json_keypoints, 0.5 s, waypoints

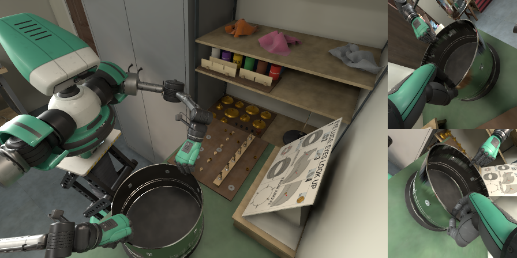R 385 -320 146, 13 -5 -99, 36 93 0, 0, tips 16 37 106, 19 51 109, 6 44 64, -10 41 58, -21 40 53. L 488 -35 167, 16 -5 -99, 36 93 1, 0, tips 16 -42 123, 16 -54 126, 6 -44 64, -9 -41 57, -21 -40 52. Base. Camera 667 -486 833, -23 70 -68, 95 32 0
{"right": {"points": [369.2, -313.8, 265.3, 381.1, -329.1, 146.5, 388.3, -310.4, 146.5], "thumb": [16.3, 37.3, 106.1], "index": [19.2, 50.8, 108.5], "middle": [6.3, 44.3, 63.5], "ring": [-9.7, 41.0, 57.5], "little": [-21.4, 39.9, 52.5]}, "left": {"points": [469.2, -28.2, 285.2, 492.0, -25.3, 167.0, 484.8, -44.0, 166.8], "thumb": [15.8, -42.3, 123.5], "index": [16.4, -53.6, 125.6], "middle": [6.2, -44.0, 64.0], "ring": [-9.5, -40.6, 57.4], "little": [-21.3, -40.2, 52.1]}, "base": [0.0, 0.0, 0.000]}

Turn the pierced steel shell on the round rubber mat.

{"right": {"points": [409.1, -326.0, 271.3, 425.4, -337.8, 152.6, 426.9, -317.9, 152.5], "thumb": [20.3, 54.9, 94.4], "index": [23.2, 33.8, 93.5], "middle": [6.2, 45.1, 62.3], "ring": [-9.7, 41.7, 56.2], "little": [-21.3, 40.6, 52.0]}, "left": {"points": [425.7, -23.6, 289.1, 446.4, -14.2, 170.8, 444.8, -34.4, 170.7], "thumb": [19.3, -72.4, 106.9], "index": [23.2, -19.7, 105.7], "middle": [6.2, -45.0, 62.4], "ring": [-10.1, -43.2, 55.8], "little": [-21.6, -41.9, 50.5]}, "base": [0.1, 0.7, -0.001]}
